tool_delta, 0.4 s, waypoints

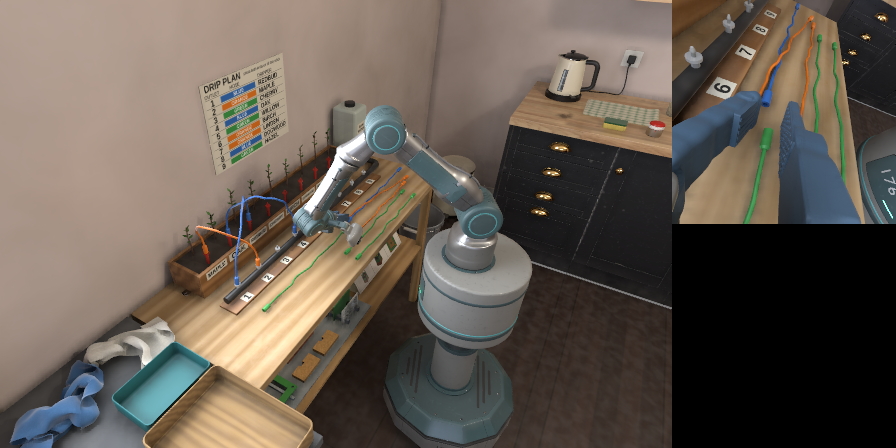R 23 934 1291, 47 49 74, 87 -8 -49, 24. Base. Camera 1001, -1 60 80, 100 1 0

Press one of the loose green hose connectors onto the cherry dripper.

R482500517501506495500 B500500500
